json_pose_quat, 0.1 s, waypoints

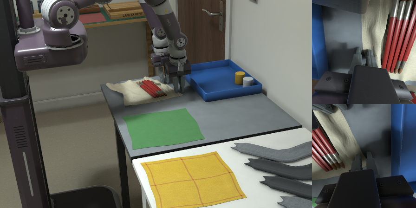R 510 -51 17, 3 8 -100, 100 0 3, 16. L 480 67 16, 3 -7 -100, -100 -1 -3, 15. Base. Camera 21 -1671 766, 21 88 -43, 97 -25 -5
{"right": {"position": [0.510, -0.051, 0.017], "rotation": [0.017, -0.707, -0.706, -0.038], "gripper": 0.016}, "left": {"position": [0.480, 0.067, 0.016], "rotation": [0.015, 0.709, -0.704, 0.036], "gripper": 0.015}, "base": [0.000, 0.000, 0.000]}

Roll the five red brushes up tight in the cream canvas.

{"right": {"position": [0.510, -0.052, 0.015]}, "left": {"position": [0.480, 0.066, 0.014], "rotation": [0.020, 0.707, -0.706, 0.031]}, "base": [-0.001, 0.000, 0.000]}
